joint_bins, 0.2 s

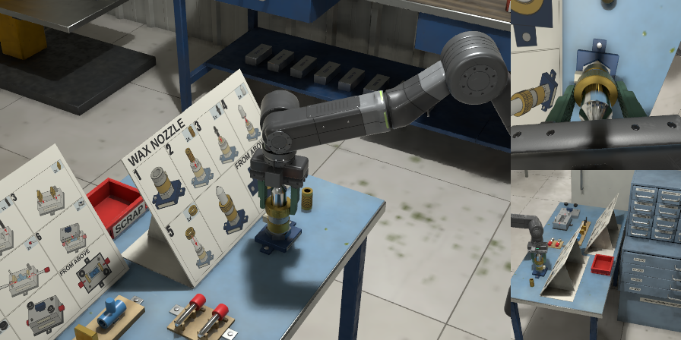R joints -38 52 53 0 75 -73, 607 346 91, 0 0 -100, -93 -37 0, 56. Torso joints 370. Base. Camera -177 1330 1083, 53 -62 -58, -76 -65 -1

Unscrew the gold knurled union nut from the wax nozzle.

128 128 128 128 128 43 106 128 128 128 128
